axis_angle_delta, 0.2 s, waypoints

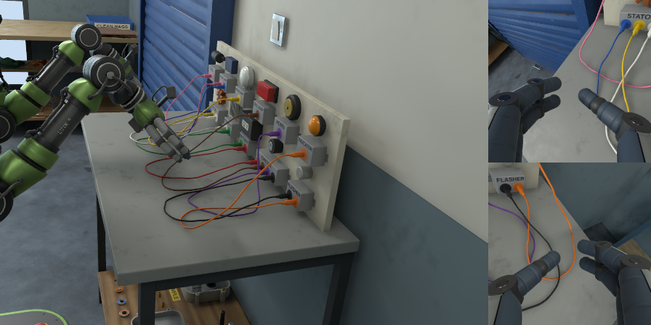R 485 -214 158, 54 -62 -57, -48 -78 40, 20, tips 0 -19 145, 12 17 146, -12 18 147. L 478 377 159, 52 64 -57, 50 -77 -40, 19, tips 0 19 145, 12 -18 147, -12 -18 146. Base. Camera 229 -1190 580, 35 85 -39, 93 -34 9

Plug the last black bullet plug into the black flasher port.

done
